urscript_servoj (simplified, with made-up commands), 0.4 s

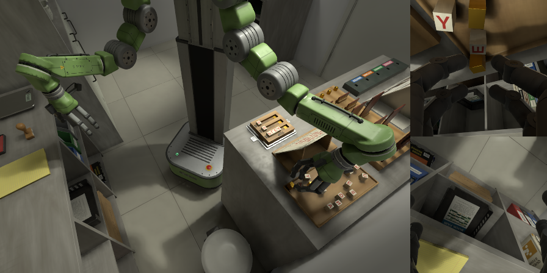R joints 7 -4 51 70 108 162 10, 503 -250 120, 0 0 -100, 0 100 0, 126, tips 18 -74 147, 18 74 147, -18 74 147, -18 -74 147. L joints 67 22 34 39 80 -145 -156, 345 584 61, 21 -40 -89, 88 47 0, 23, tips 18 20 147, 18 -20 146, -18 -19 146, -18 20 146. Torso joints 730. Base. Camera 750 458 736, -52 -30 -80, -45 89 -4
right: servoj([0.1282, -0.0646, 0.8980, 1.2192, 1.8774, 2.8282, 0.1780])
right: rq_move(0)
right: set_thumb([0.018, -0.074, 0.147])
right: set_index([0.018, 0.074, 0.147])
right: set_middle([-0.018, 0.074, 0.147])
right: set_ring([-0.018, -0.074, 0.147])
left: servoj([1.1620, 0.3854, 0.5910, 0.6826, 1.3901, -2.5221, -2.7262])
left: rq_move(208)
left: set_thumb([0.018, 0.020, 0.147])
left: set_index([0.018, -0.020, 0.146])
left: set_middle([-0.018, -0.019, 0.146])
left: set_ring([-0.018, 0.020, 0.146])
set_torso([0.730])
set_base([0.000, 0.000, 0.0000])

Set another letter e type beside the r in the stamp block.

left: servoj([1.1671, 0.3989, 0.5429, 0.6957, 1.3559, -2.4805, -2.7621])
left: rq_move(207)
left: set_ring([-0.018, 0.019, 0.147])
